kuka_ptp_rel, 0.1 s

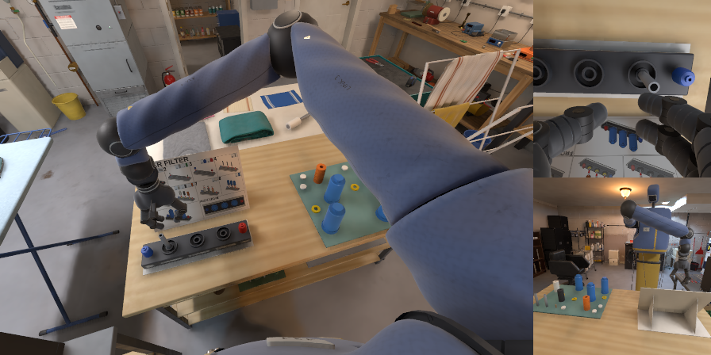R joints 96 -5 -110 98 -67 3 98, 594 257 206, 0 3 -100, -8 100 3, 30, tips 0 -27 176, 15 25 178, -15 25 178. Torso joints 906. Head -9 48. Camera 135 -12 880, 66 -11 -74, -16 -99 0

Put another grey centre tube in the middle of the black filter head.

PTP_REL {A1 0.47, A2 2.50, A3 -0.44, A4 1.62, A5 0.30, A6 -0.14, A7 -1.02}
GRIP(30.0)
